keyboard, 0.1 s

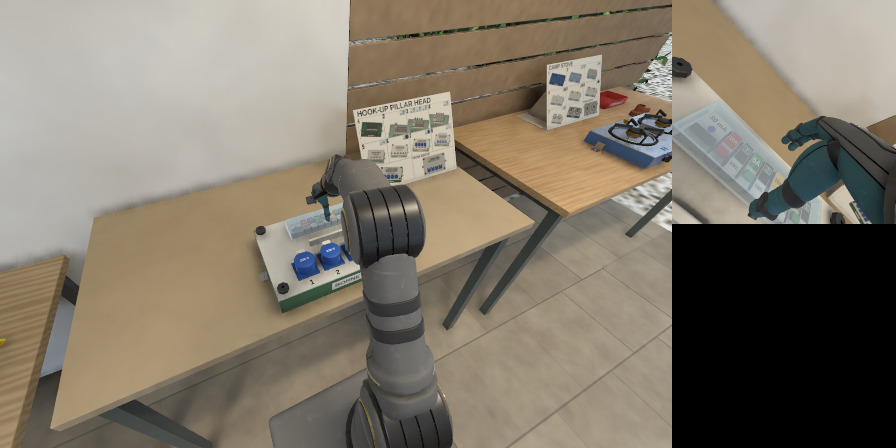R -41 544 617, 0 100 -1, -41 1 91, 73, tips 12 -4 104, 18 82 105, 4 82 105. Base. Camera 665, 0 70 71, 100 0 0

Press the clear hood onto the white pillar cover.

-
